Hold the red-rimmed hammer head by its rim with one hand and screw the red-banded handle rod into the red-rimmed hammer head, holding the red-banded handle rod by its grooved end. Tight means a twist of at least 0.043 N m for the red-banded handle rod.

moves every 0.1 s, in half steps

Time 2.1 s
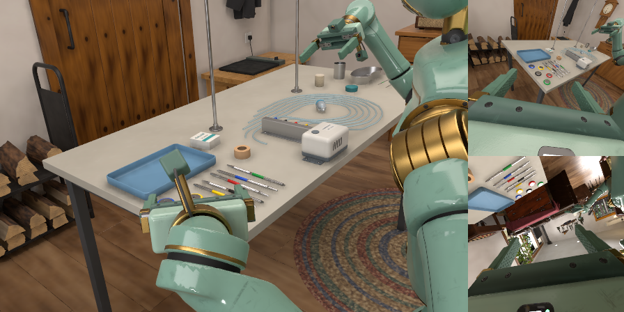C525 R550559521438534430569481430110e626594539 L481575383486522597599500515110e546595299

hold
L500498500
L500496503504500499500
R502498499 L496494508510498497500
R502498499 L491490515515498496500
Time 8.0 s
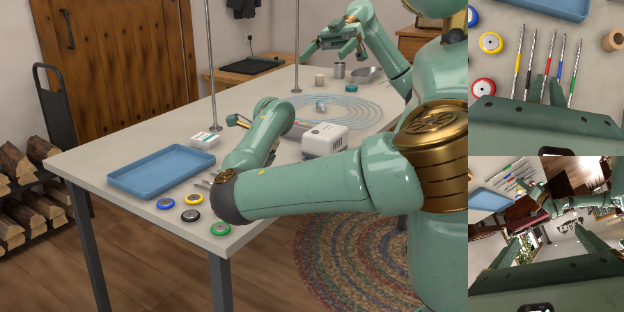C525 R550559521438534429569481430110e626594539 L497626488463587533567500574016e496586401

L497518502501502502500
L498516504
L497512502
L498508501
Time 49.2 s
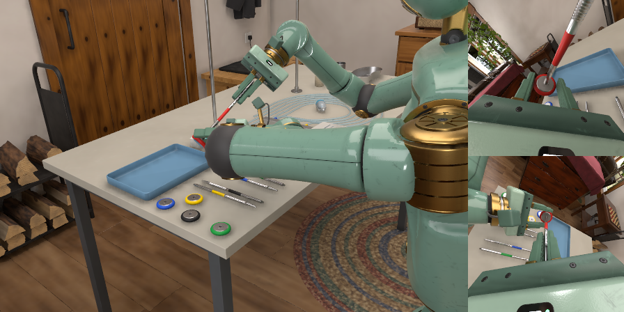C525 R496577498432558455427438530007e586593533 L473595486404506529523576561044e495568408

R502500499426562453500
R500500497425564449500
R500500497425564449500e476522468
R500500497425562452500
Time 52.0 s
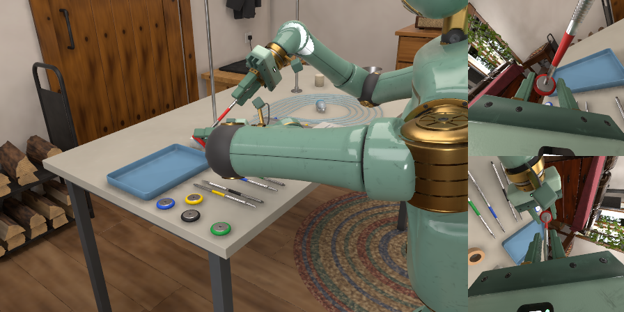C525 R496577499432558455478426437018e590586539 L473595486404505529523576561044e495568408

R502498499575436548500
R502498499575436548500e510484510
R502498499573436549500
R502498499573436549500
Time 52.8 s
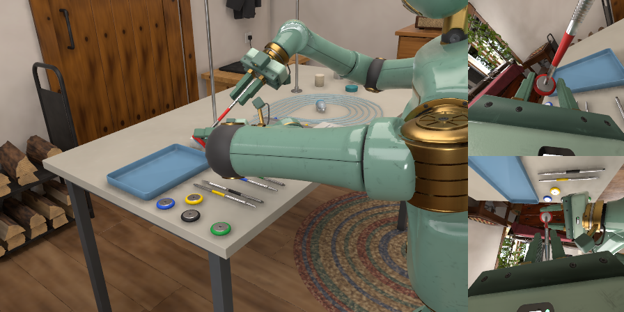C525 R496577498433559455572540444018e594577543 L473595487404505529523576561044e495568408

R503498500575436548500
R502498499573436549500
R502498499573436549500
R500498500575436548500
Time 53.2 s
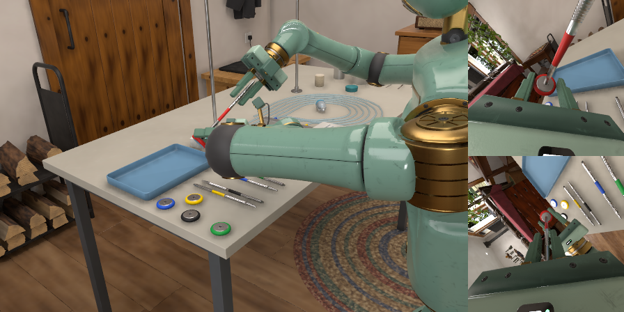C525 R496577499432558455559580514018e596574545 L473595486404505529523576561044e495568408

R502498499575436548500
R502498499574436547500
R502498499558452536500
R500498500526478518500
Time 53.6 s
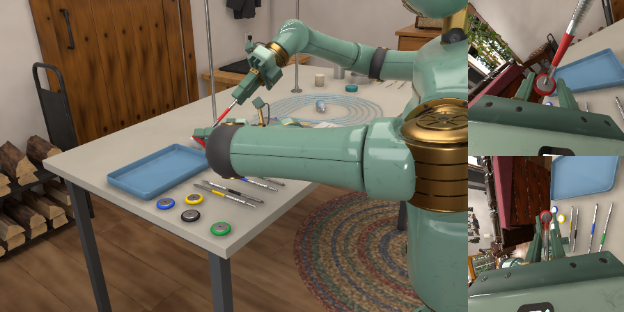C525 R496577498432558455519572567018e597570546 L473595486404505529523576561044e495568408

R502498499506494505500
hold
hold
R502498499500500500482
hold
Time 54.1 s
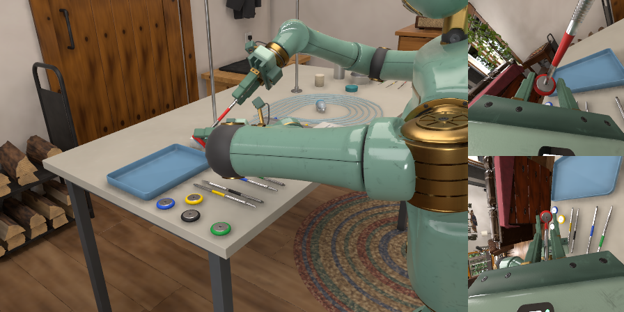C525 R496577498432558455517572567007e597570546 L473595486404505529523576561044e495568408

hold
hold
R502498499483514488500
R502498499451540469500
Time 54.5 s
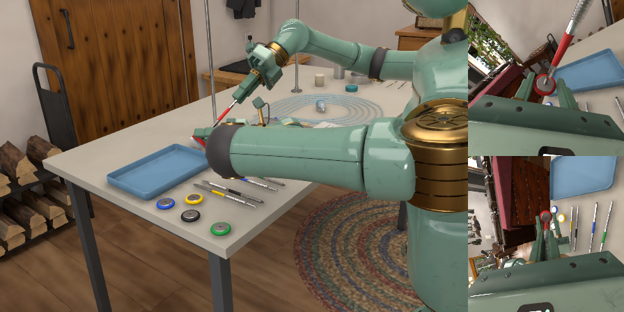C525 R496577499432559455528577558007e597570546 L473594486404506529523576561044e495568408

R502500499431558457500
R502500499426562453500
R502498499425564452500e492522493
R500498497425564452500
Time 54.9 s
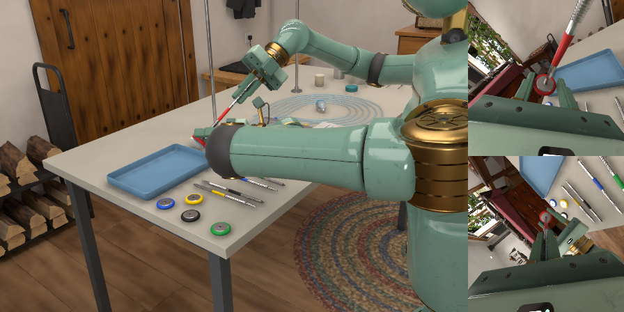C525 R496577499432559456569571489007e596574545 L473595486405506529523576561044e495568408

R499498498425564452500
R502498499425564452500
R502498499426564453500
R502498499426564453500
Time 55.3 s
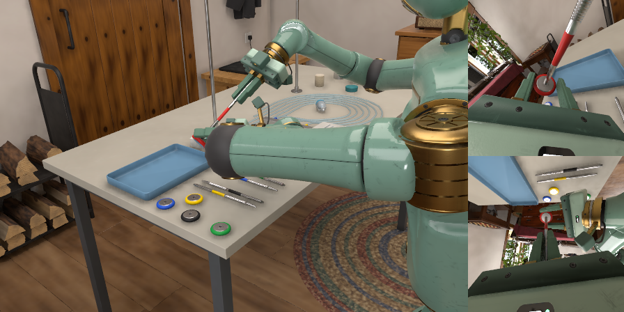C525 R496577498433559456565519427007e594578543 L473595486405506529523576561044e495568408

R500498497423564453500
R499498498425564452500
R502498499426562453500
R502498499426564453500
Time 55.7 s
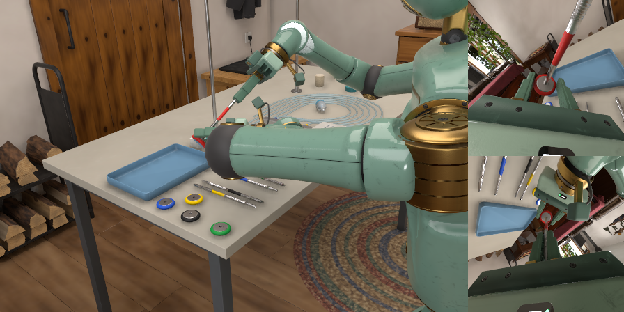C525 R496577498433559455518454413007e592582541 L473595486404506529523576561044e495568408

R502498499426564453500
R499498498425564452500e487528483
R499500498425564452500
R502500499425564452500
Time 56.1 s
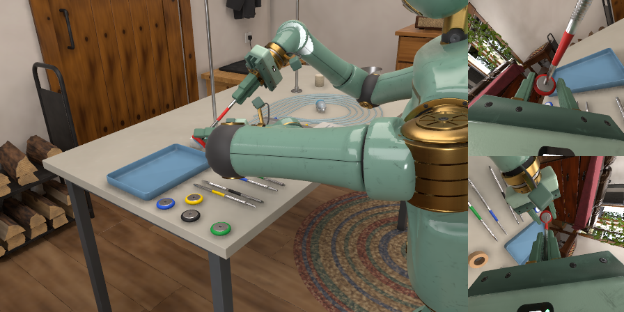C525 R496577498433559455459420456007e590587538 L473595486404506529523576561044e495568408

R502500499425564452500
R502500499425564452500
R500500497425564452500
R500500497428564452500
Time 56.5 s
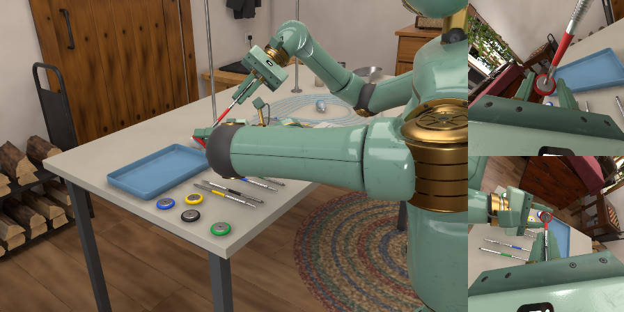C525 R496577498432558455427438529007e587592534 L473595486404505529522576560044e495568409

R502500499427564451500e479526476
R502500499425562452500
R500500500425562452500
R500500497425564452500
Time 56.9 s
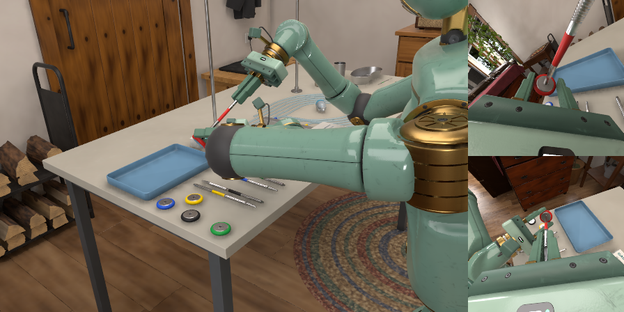C525 R496577499432559456443497582007e582597529 L473595487404505529522577560044e495569409

R502500496425564452500
R500500497425562452500
R500500497441548462500
R500500497471522482500
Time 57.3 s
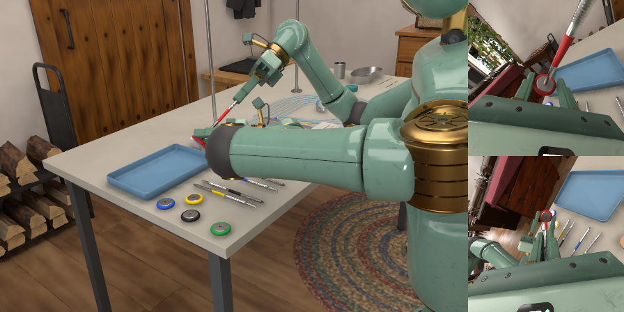C525 R496577498432558456487550586007e578601523 L473595486404505529522576561044e495569408

R502500499
hold
hold
R500500497500498500511
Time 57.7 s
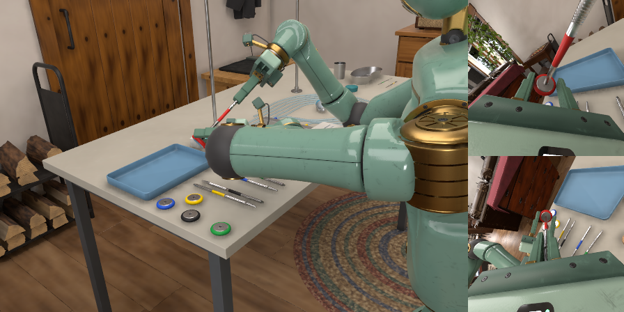C525 R496577499432558455487550585007e578601523 L473595486404505529522576560044e495569408

hold
hold
R502498499
R502498499519486511500
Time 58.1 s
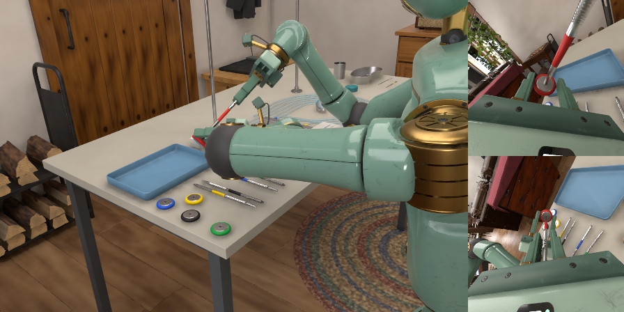C525 R496577498432558455485549586018e578601523 L473595486405505529523576561044e495568408

R502498499549460531500
R502496499567442544500e518484524
R503496500573436549500
R503498500573436549500
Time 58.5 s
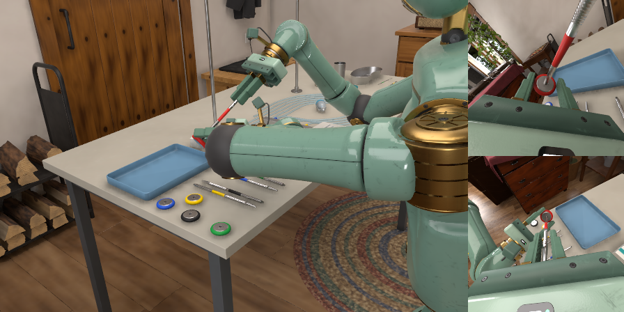C525 R496577498432559455440492580018e582598528 L473595486404505529523576561044e495568408

R501498502573436549500
R500498500575436548500
R502498499575438548500
R502498499573436549500e516482518
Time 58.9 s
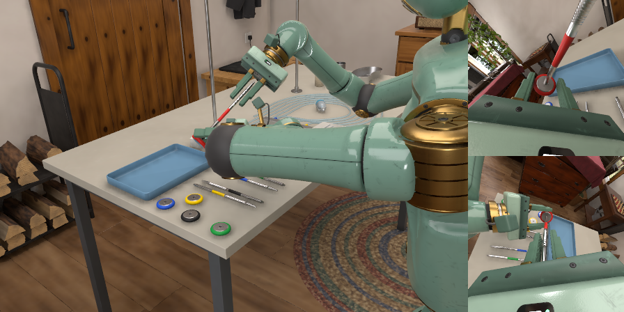C525 R496577498432559455428435523018e586592534 L473595486405505529523576561044e495568408

R503496500573436549500
R501498502573436549500
R502498499575436548500
R502498499575436548500
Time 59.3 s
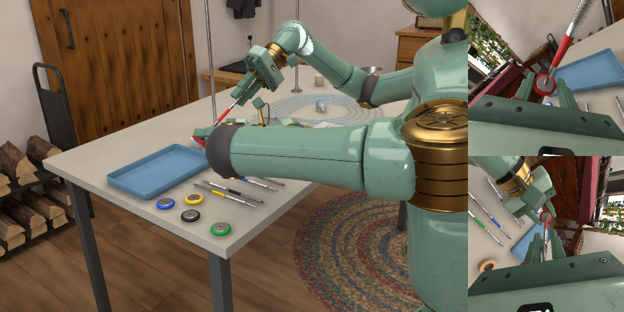C525 R496577498433559455463421451018e589587538 L473595487404505529523576561044e495568408

R502498499573436549500
R500498500573436549500
R502498499575436548500
R502498499575438548500
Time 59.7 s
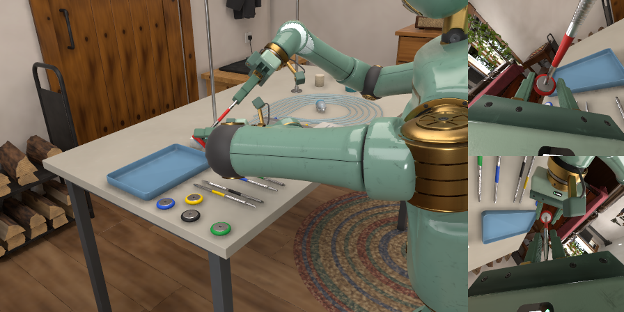C525 R496577498433559455523459412018e592582541 L473595486404505529523576561044e495568408

R503498500573436549500
R502498499572436548500e506488508
R500498500575436548500
R500498500575436548500
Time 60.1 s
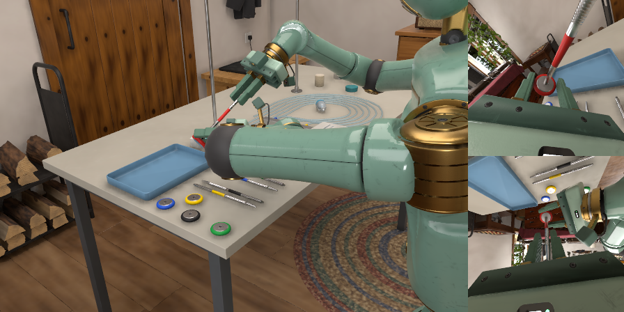C525 R496577498432559455567525430018e594578543 L473595487404505529523576561044e495569408

R502496499575436548500
R503498500575436548500
R502498499575436548500
R502498499572436548500
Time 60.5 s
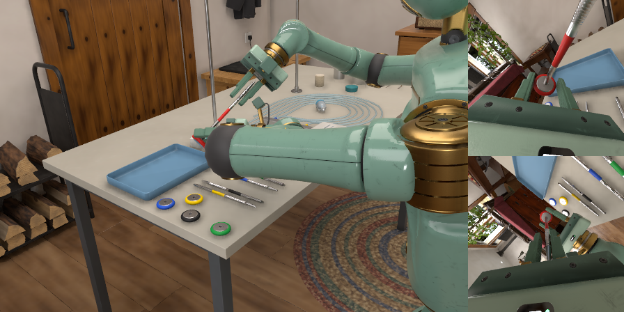C525 R496577498432559455567574495018e595574545 L473595486404505529523576561044e495568408

R502498499575436548500
R500500500575436548500
R502498499575436548500
R502498499558450536500
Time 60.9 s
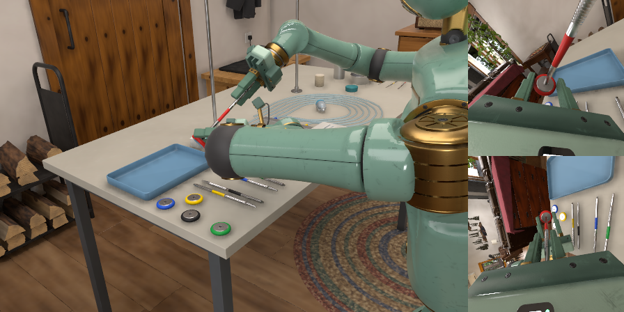C525 R496577498432558455524575562018e597571546 L473595486404505529523576561044e495568408

R502498499526478518500
hold
R502498499500500500500
hold
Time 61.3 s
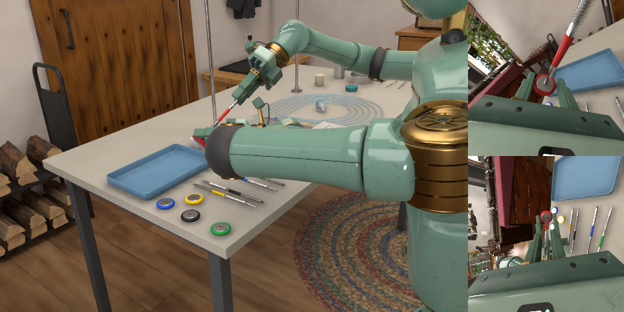C525 R496577498432558455517572567018e597570546 L473595487404505529523576561044e495568408

hold
hold
R503500498500502500500
R503500498501502502500
R503500498501502502500
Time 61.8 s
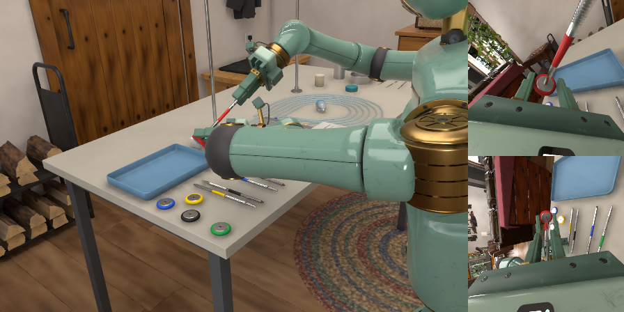C525 R496577498431558456518572567018e597571546 L473595486404505529523576561044e495568408

hold
hold
R502498499
R502498499500500500482
hold
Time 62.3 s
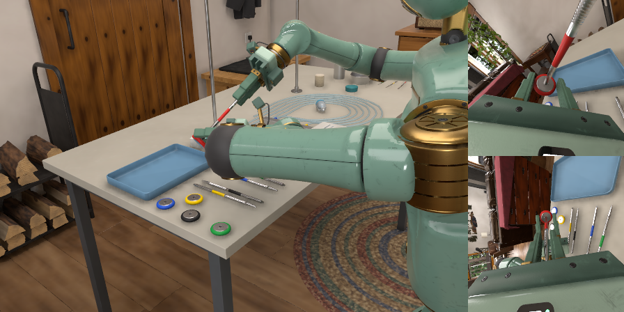C525 R496577498431558456518572567007e597571546 L473595486404505529523576561044e495568408

hold
hold
R502498499483514491500
R502498499452540471500
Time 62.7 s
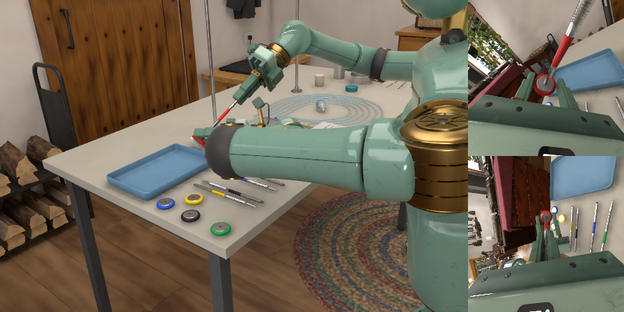C525 R496577498431558456528577558007e597571546 L473595486405505529523576561044e495568408

R502498499430558458500
R502498499425562455500
R502498499425562455500
R500498500423564453500
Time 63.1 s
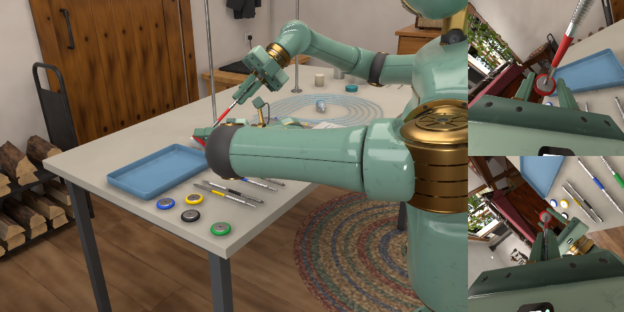C525 R496577498431558457568572489007e596574545 L473594486405505529523576561044e495568408

R502500499425564455500e493524490
R502500499425564455500
R502498499422564454500
R500498500423562453500
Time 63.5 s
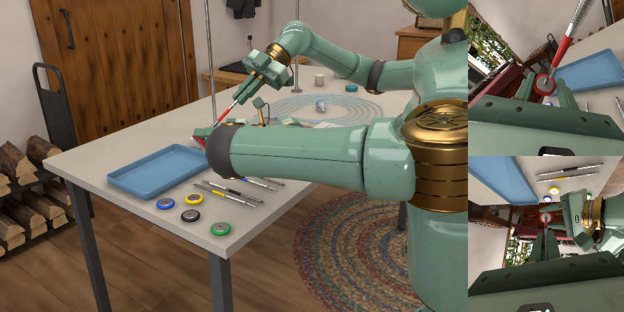C525 R496577498431558457564520426007e595579543 L473595486404505529523576561044e495568408

R500498500425562455500
R500498497425564455500
R502498499425564455500
R502500499425564455500
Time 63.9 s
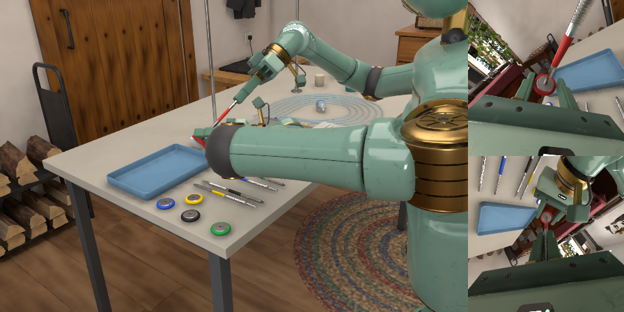C525 R496577498431558456517455412007e593583541 L473595486404505529523576561044e495568408

R502500499423564453500
R502498499425562455500e487528483
R500498497423564453500
R499500498423564453500
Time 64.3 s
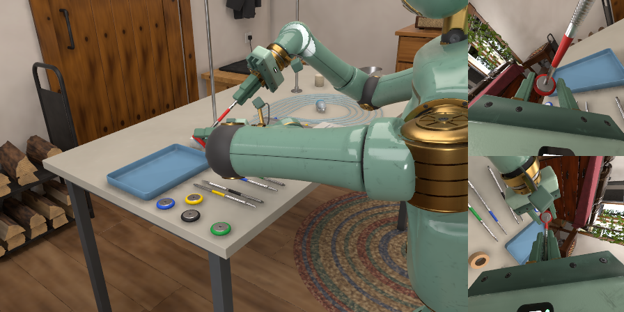C525 R496577498431558457459419457007e590588538 L473595486404505529523576561044e495568408

R500500500425562455500
R502500499425562455500
R502500499423564453500
R500498497425564452500e478526474
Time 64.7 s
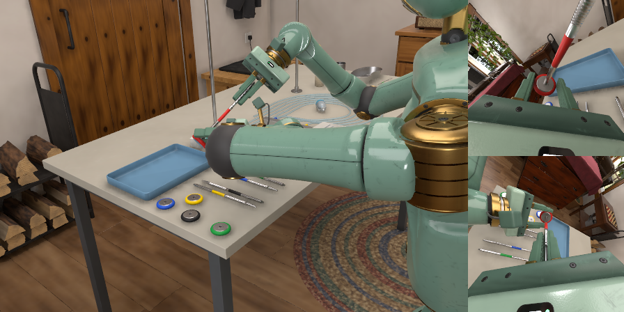C525 R496577498431558457429437530007e587594533 L473595487404505529523576561044e495568408

R500500497425562452500
R500500497423562453500
R502500499423562453500
R502500499423562453500
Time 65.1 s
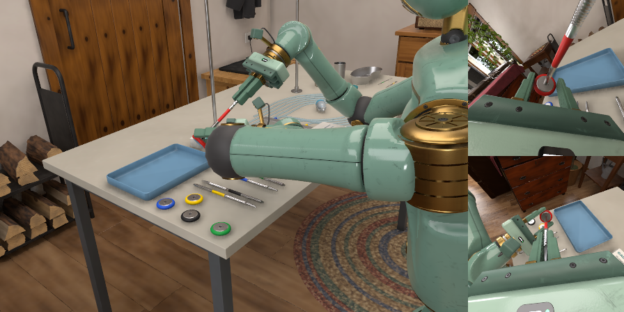C525 R496577498431558457445496583007e582599527 L473595486404505529522576561044e495569408

R500500497423562453500
R500500497423562453500
R500500497442548464500
R500500497472522484500
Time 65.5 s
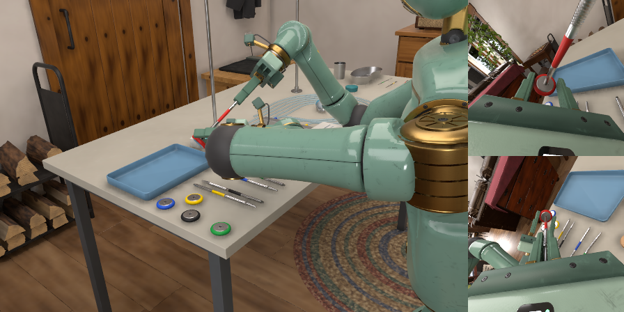C525 R496577498431558457487549586007e578602521 L473595486404505529523576561044e495569408

hold
hold
R500498497500500500511
hold
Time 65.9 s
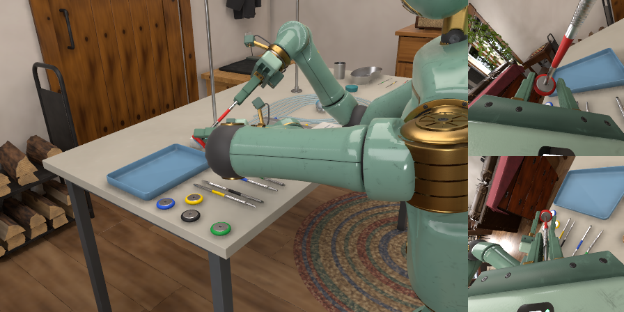C525 R496577498431558457488550586018e578603521 L473595486404505529523576561044e495568408

hold
hold
R503498500505494504500
R503498500530474520500e506496508
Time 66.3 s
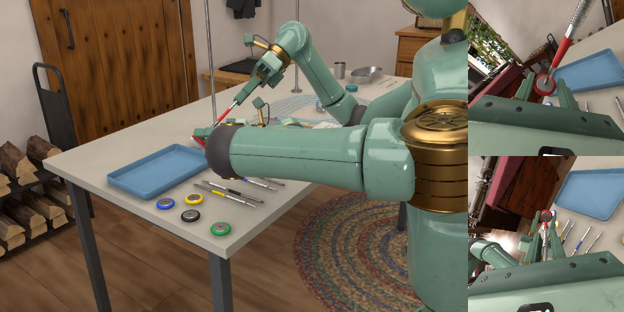C525 R496577498431558456483545587018e578603521 L473595486405505529523576561044e495568408

R502498499557454534500
R500498500569444543500
R500498500570442545500
R503498500570440545500
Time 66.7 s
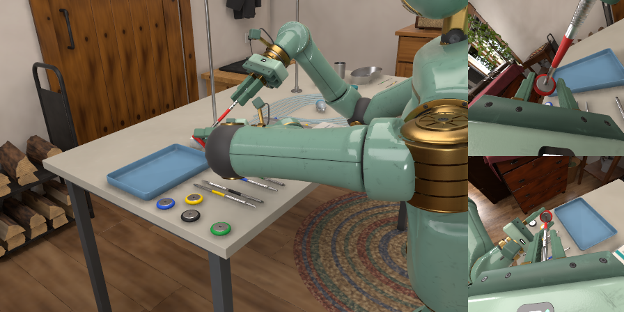C525 R496577498431558457440487579018e582599527 L473595486405505529523576561044e495568408

R502498499569442543500
R502498499570442545500
R502498499571442543500
R503498500571442543500
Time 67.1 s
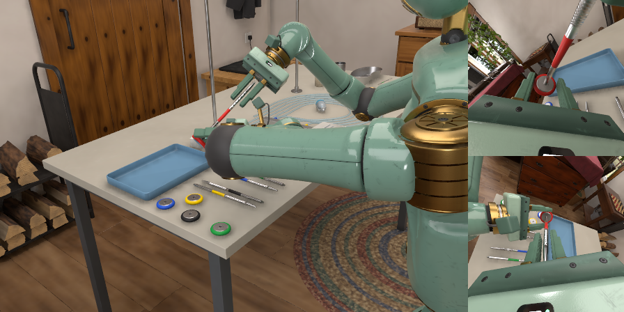C525 R496577498431558457429435526018e586594533 L473595486404505529523576561044e495568408

R501496502570442545500e513480517
R502498499570442545500
R502498499571442543500
R502498499571440543500
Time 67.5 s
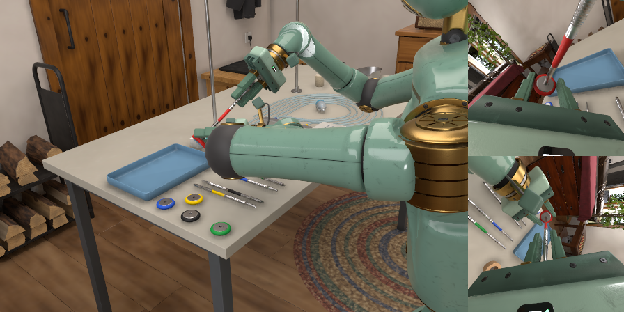C525 R496577498431558457459419457018e589589537 L473595486404505529523576561044e495568408

R501498502569442543500
R501498502569442543500
R502498499570442545500
R502498499570442545500
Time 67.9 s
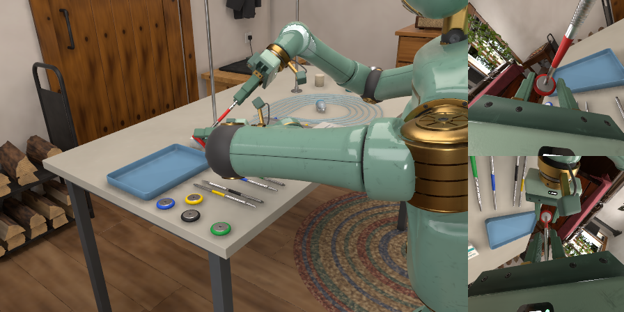C525 R496577498431558457512450414018e592584540 L473595486404505529523576561044e495568408

R502498499570442542500
R502498499571442543500
R502498499571440543500
R502498499570442542500
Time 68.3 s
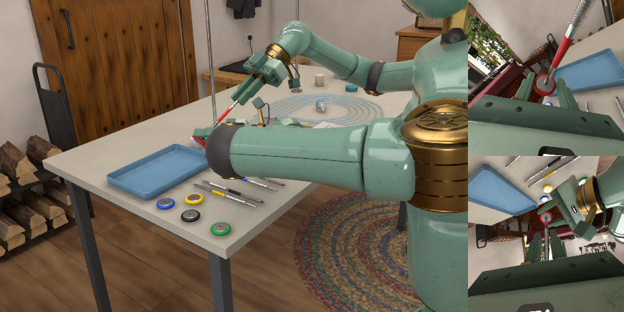C525 R496577498431558457559510420018e594579543 L473595486404505529523576561044e495568408

R500496500569442543500
R502498499570440545500e506490505
R502498499571440543500
R502498499570442542500
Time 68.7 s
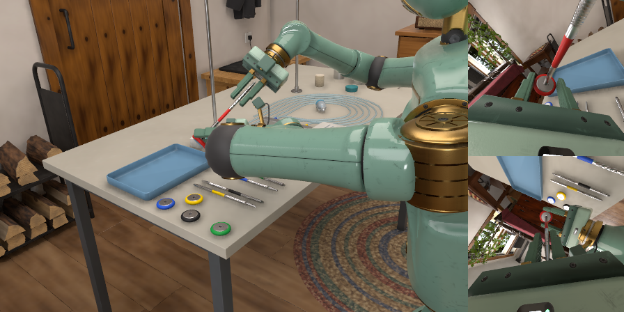C525 R496577498431558456572563471018e595576544 L473595487404505529523576561044e495568408

R500498500566446540500
R502498499540466525500
R502498499513488510500
hold
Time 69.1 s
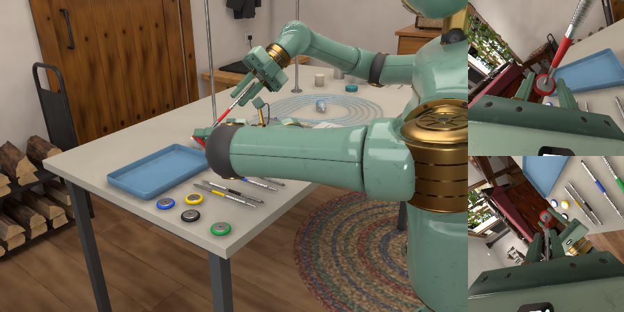C525 R496577498431557456563578503018e596574545 L473595486404505529523576561044e495568408

hold
R502498499499500498482
hold
hold
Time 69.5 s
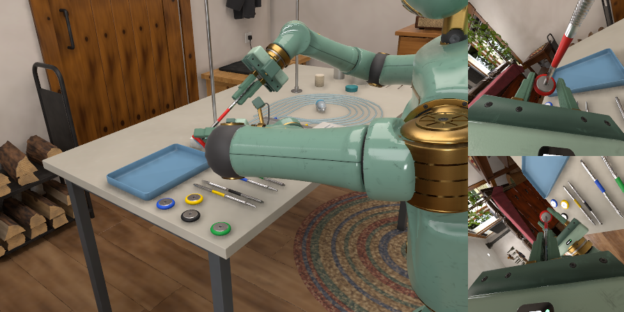C525 R496577498431558456564577502007e596574545 L473595486404505529523576561044e495568408

hold
R502498499496506498500
R502498499468528482500
R500498500439550464500
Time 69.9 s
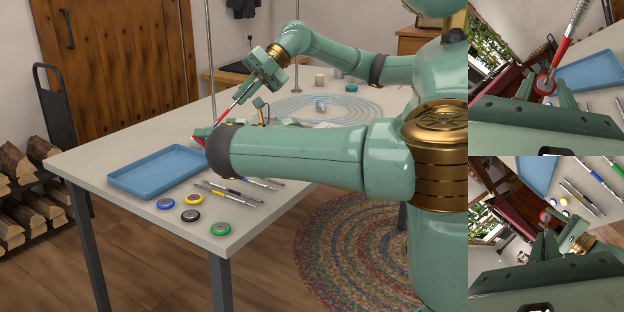C525 R496577498431558456570569480007e596575545 L473594486405505529523576561044e495568408

R500498500427562455500
R502500499423564453500
R502500499423564453500
R502498499425562455500
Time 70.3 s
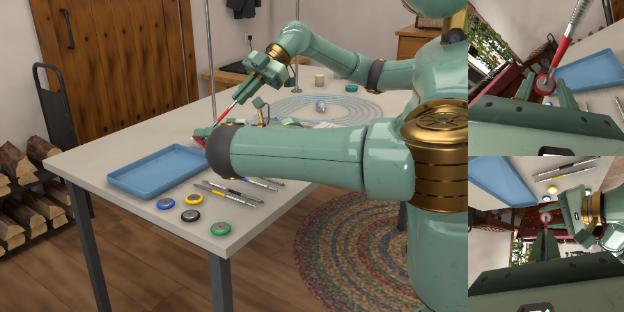C525 R496577498431558457561513422007e595578543 L473595486404506529523576561044e495568408

R500498500425562455500
R502500499423564453500e487526487
R502500499423564453500
R502500499425562455500
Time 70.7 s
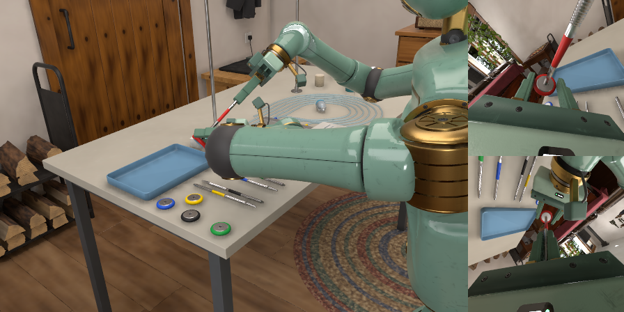C525 R496577498431558457511449415007e593584541 L473595486404505529523576561044e495569408

R502498499423562453500
R502498499423562453500
R500500497423562453500
R500500497423562453500
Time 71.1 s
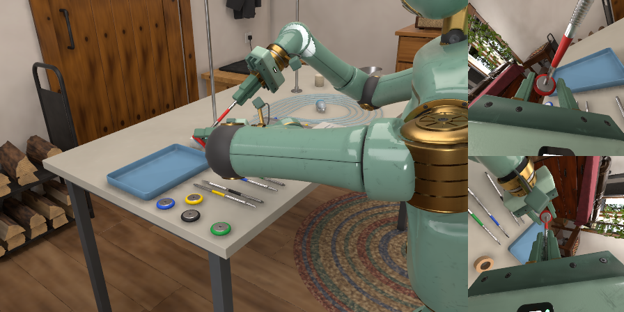C525 R496577498431558456455419464007e590588538 L473595486404505529523576560044e495568408

R502498499423564453500e483528478
R502498499423564453500
R502500499423562453500
R502500499425562452500
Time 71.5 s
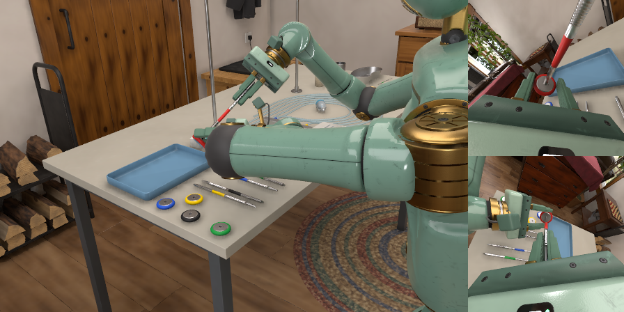C525 R496577498431558456428442537008e586594533 L473595486405506529523576560044e495568408

R500500497425564452500
R500500497425564452500
R500500497423562453500e477526467
R502500499423562453500
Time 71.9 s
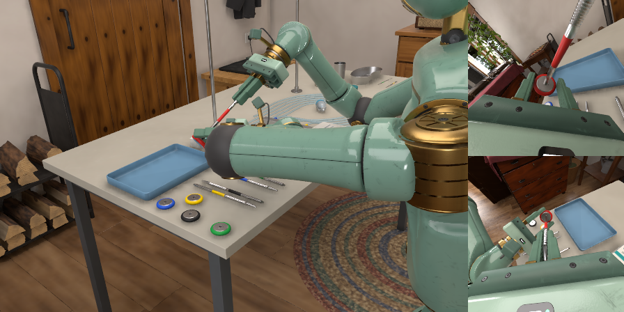C525 R496577498431557456449503586008e582599527 L473595486404506529523576561044e495568408

R500500497424562450500
R500498497429558454500
R500498497455536471500
hold
